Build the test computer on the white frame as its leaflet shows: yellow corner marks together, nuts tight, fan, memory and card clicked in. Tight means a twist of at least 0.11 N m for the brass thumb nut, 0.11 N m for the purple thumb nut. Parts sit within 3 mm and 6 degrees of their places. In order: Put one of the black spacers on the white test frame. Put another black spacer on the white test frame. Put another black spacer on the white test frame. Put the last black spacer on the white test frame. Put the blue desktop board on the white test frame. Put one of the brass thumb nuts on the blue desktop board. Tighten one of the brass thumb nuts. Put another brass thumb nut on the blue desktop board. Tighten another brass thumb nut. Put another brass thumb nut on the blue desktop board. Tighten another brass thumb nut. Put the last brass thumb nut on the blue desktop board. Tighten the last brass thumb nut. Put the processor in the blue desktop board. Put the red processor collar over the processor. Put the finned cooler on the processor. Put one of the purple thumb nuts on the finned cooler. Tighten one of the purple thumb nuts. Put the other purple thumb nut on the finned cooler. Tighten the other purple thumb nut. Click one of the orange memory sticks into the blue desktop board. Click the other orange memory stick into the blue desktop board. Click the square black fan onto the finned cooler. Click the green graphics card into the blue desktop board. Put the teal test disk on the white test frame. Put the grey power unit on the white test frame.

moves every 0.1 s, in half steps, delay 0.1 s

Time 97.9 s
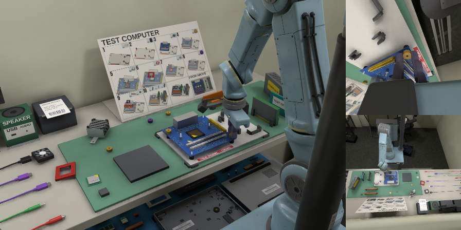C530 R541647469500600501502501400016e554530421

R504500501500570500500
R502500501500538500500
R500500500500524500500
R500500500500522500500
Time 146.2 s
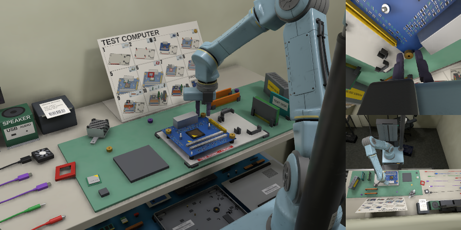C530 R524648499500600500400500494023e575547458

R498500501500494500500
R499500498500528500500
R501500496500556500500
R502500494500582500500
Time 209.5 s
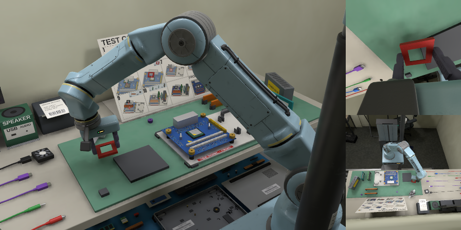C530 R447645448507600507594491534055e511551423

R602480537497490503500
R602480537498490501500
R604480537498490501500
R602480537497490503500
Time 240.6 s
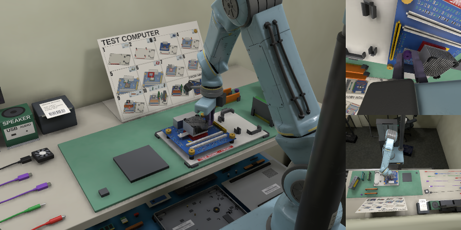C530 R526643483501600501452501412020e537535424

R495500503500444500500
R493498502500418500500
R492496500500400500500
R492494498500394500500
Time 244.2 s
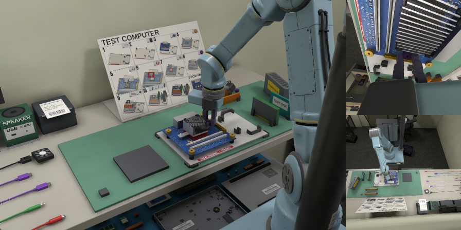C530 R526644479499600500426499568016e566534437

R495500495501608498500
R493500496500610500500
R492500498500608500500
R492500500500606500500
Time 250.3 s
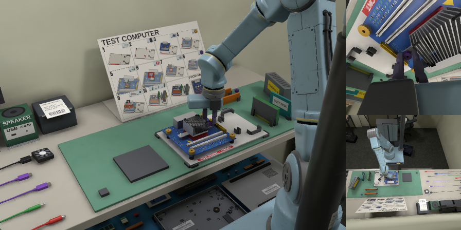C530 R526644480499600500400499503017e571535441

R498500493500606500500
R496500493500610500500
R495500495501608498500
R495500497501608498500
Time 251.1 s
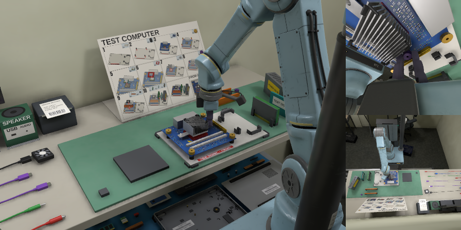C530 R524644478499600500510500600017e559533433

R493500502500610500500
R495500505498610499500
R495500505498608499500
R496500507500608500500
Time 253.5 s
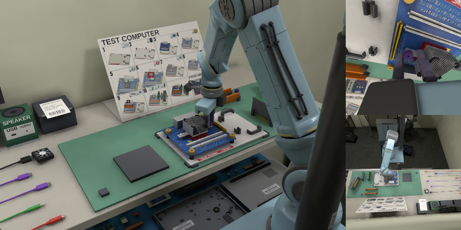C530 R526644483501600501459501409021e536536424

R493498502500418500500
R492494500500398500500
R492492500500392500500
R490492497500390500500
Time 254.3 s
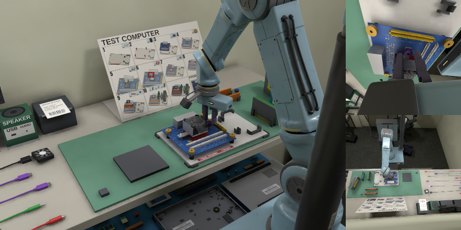C530 R522642482500600501587500450021e545534427

R498500491500392500500
R501500490500390500500
R503500490500392500500
R504500491500392500500
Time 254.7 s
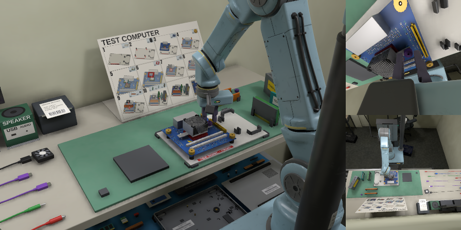C530 R522642479500600500591500541021e552533429

R506500493500392500500
R508500494500392500500
R510502494500392500500
R509504496500390500500
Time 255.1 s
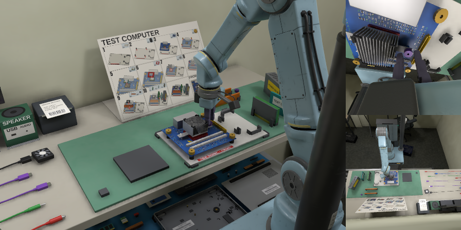C530 R523642478500600500541500591021e556532431

R510508501500390500500
R510508503500390500500
R510506503500390500500
R509502504499392502500
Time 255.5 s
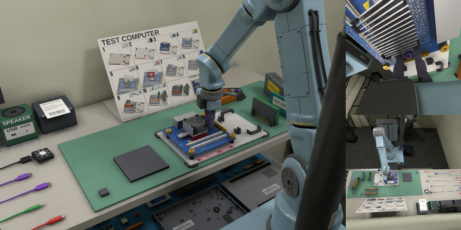C530 R526644478500600500450500586021e562533434

R507500506499410502500
R503500505500432500490
R499500504500460500500
R497500503500494500500
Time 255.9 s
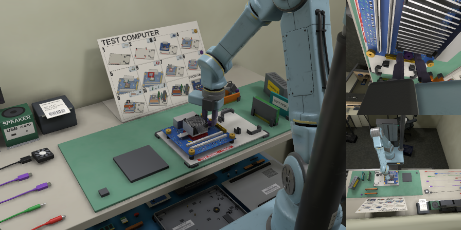C530 R526644479499600500413500549018e566534437

R498500499500528500500
R497500497500558500500
R497500497500586500500
R495500497500602500490
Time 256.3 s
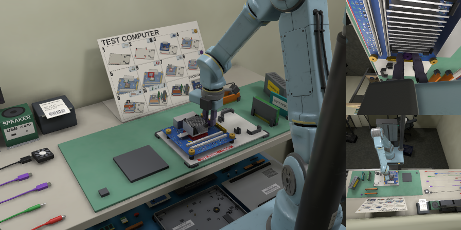C530 R526644479499600500439500579017e563533435

R494500498500608500500
R492500498501612498500
R492500500501614498500
R493500502500610500500
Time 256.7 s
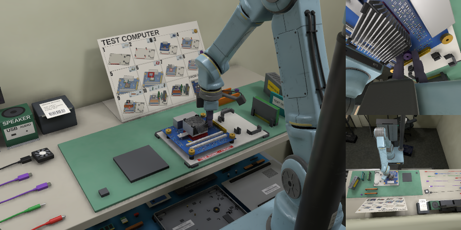C530 R524644478500600500508500600017e558533433

R493500502500612500500
R495500505500612500500
R495500505500612500500
R497500505500610500500
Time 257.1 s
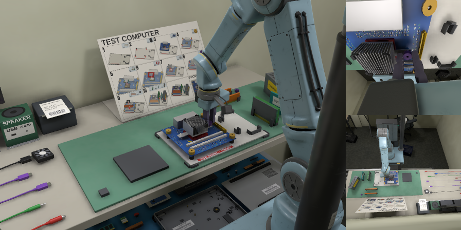C530 R523644479499600500581500559017e553533431

R498500508498612499500
R500500506498608499500
R500500506500592500500
R501500504500574500500
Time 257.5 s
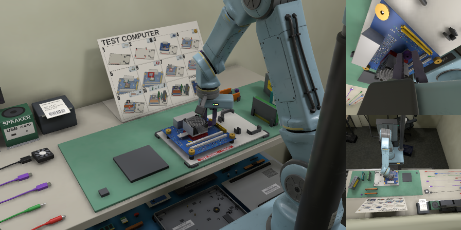C530 R523644481500600500598500481017e548534429

R501500502500556500500
R501500502500542500500
R501500502500538500500
R501500502500538500500
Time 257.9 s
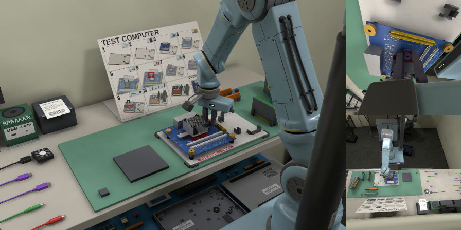C530 R523644482500600501580501440017e544534428

R501500502500536500500
R501500502500536500500
R502500501500538500500
R502500501500538500500
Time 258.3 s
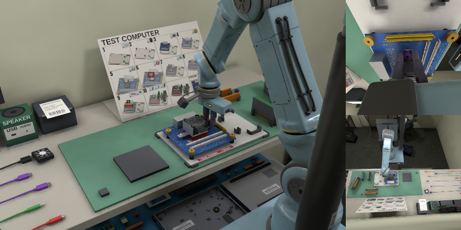C530 R523644482500600501560501420017e542534427

R502500501500538500500
R502500501500536500500
R500500500500528500500
R500500500500518500500
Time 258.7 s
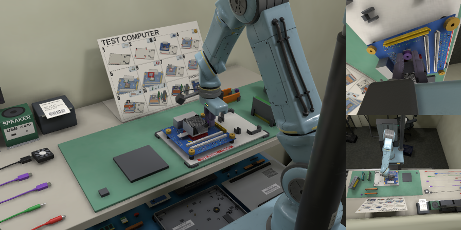C530 R524644483500600501538501407017e541535426

R500500500500514500500
R500500500498512499500
R500500500500512500500
R500500500500514500500
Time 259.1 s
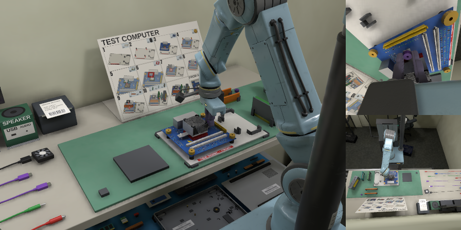C530 R524644483501600501530500404017e540535426

R500500500500514500500
R500500500500512500500
R500500500500512500500
R500500500500500500500
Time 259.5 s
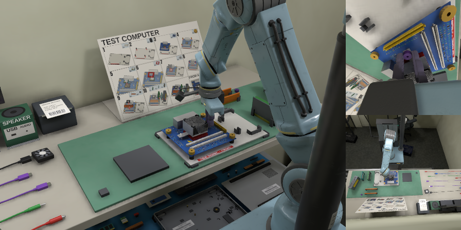C530 R524644483501600501519501402017e539535426

hold
hold
hold
hold
R502500501500518500500
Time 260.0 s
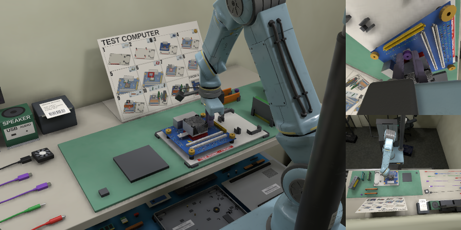C530 R524644483501600501521501402017e539535426

R502500501500534500500
R502500501500526500500
R500500500500510500500
R500500500
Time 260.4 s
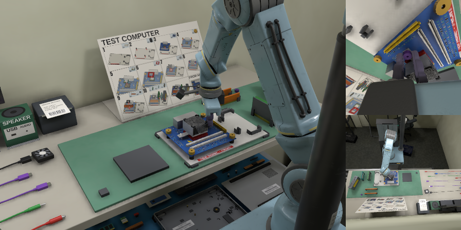C530 R525644483501600501505501400017e538535425

hold
R500500500500504500500
R502500501500520500500
R502500501500534500500
R502500501500524500500
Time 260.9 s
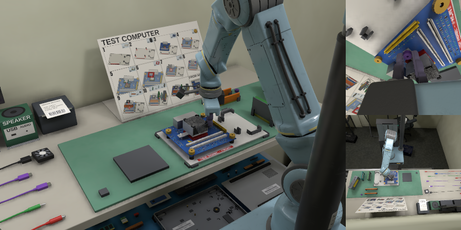C530 R525644483501600501495501400017e537536425

R500500500500508500500
hold
hold
R502500501500520500500
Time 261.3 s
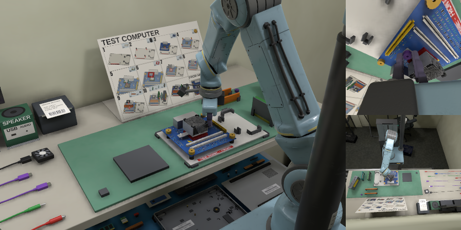C530 R525644483501600501488501401016e537536424

R504500499500536500500
R502500501500526500500
hold
hold
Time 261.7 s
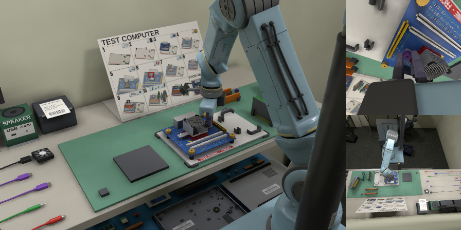C530 R525644482501600500470501404016e535536424

R502500501502518501500
R502500501502534501500
R502500501500526500500
hold
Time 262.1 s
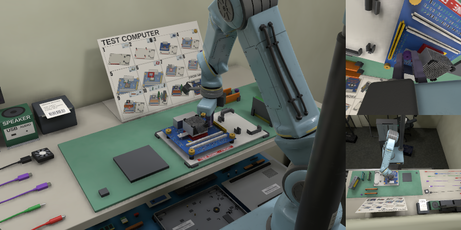C530 R526644482501600501457501410016e534536423

hold
R499500502500500500510
R499500502500500500505
R500500500
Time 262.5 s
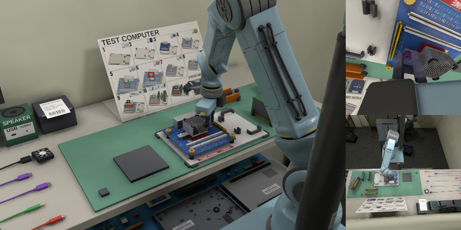C530 R526644483501600501455501411020e534536423

hold
hold
R501500502
hold
hold
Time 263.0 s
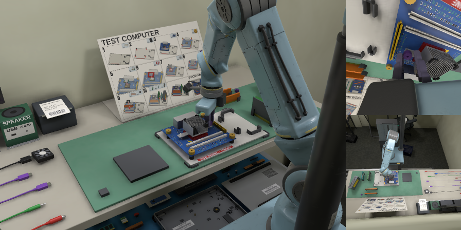C530 R526644483501600501455501411021e534536423

hold
R500488500
R500476500
R500462500
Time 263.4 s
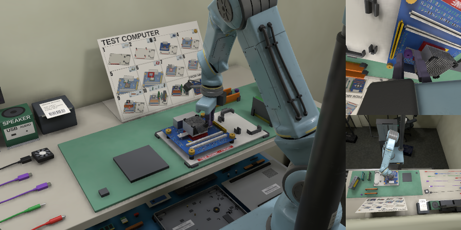C530 R526641483501600501455501411021e535535422

R502456507500496500504
R516466535500466500500
R528482567500432500500
R534498585500418500500
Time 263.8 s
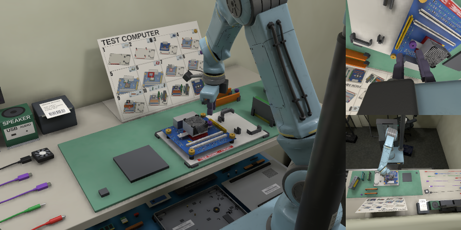C530 R528634488501600501472501404025e538534421

R536506586500414500500
R536510586500414500500
R537512588500412500500
R537514588500412500500
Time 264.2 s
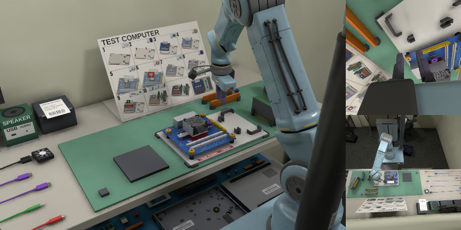C530 R537636510501600500544500410025e544540441

R538514591502410501500
R538512593502408501500
R538512593500406500500
R538512593500406500500
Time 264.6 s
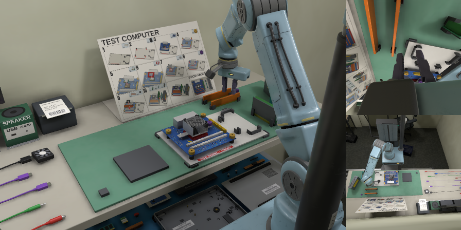C530 R544639528500600500588500453025e550547453

R537514590502410501500
R537514588502412501500
R534518583500416500500
R533524579502418501500
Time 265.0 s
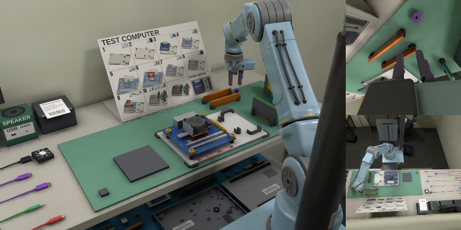C530 R554642550500600500596500527025e562564473

R524528558502438501500
R509530527502470501500
R497522505
hold
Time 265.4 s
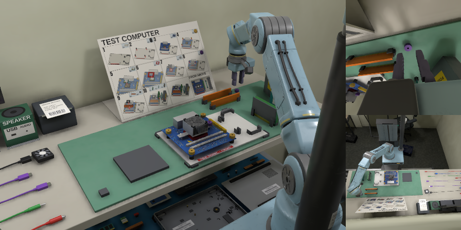C530 R557648557500600500585500553025e566572479

R500502500
hold
hold
R502510501
R502522499499502498500
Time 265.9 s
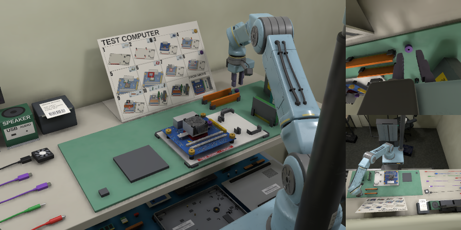C530 R557648557500600501585500553025e566572479

R502526499
R500522500500500500500
R502514501
R504508501
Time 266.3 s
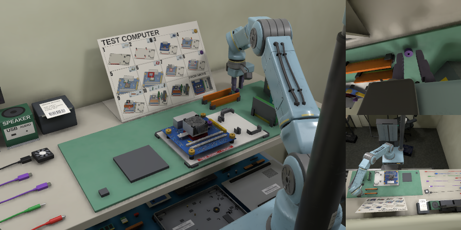C530 R557654557501600500585499552025e565574480

R502504501
hold
R500500500500500500486
hold
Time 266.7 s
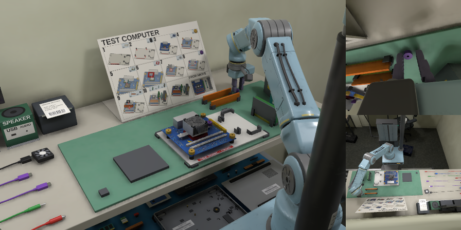C530 R558654557501600500585499552025e566575480

R500500500
hold
hold
hold
